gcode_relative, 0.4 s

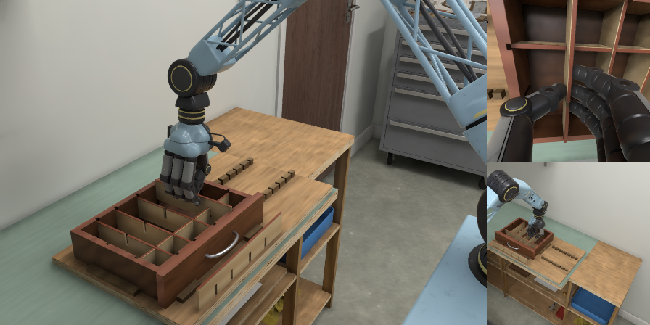R 759 -33 100, -2 11 -99, -5 99 11, 0, tips 0 -14 175, 30 10 178, 0 10 178, -30 10 178. Base. Camera 60 725 700, 52 -73 -45, -81 -59 1

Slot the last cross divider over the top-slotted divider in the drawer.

G91 G1 X-0.2 Y0.1 Z-18.5 A0.0 B0.0 C0.0 S0.6
